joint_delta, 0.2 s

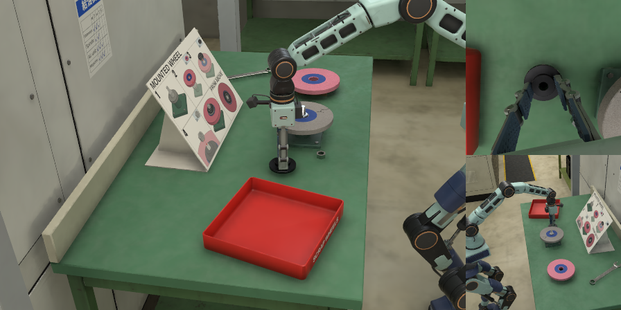R joints 6 51 3 67 -3 62 7, 654 -52 39, 0 0 -100, -17 -99 0, 43. Torso joints 298. Base. Camera 981 1288 935, -12 -83 -54, -98 17 -5

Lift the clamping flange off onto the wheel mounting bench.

R501503500506500489499490
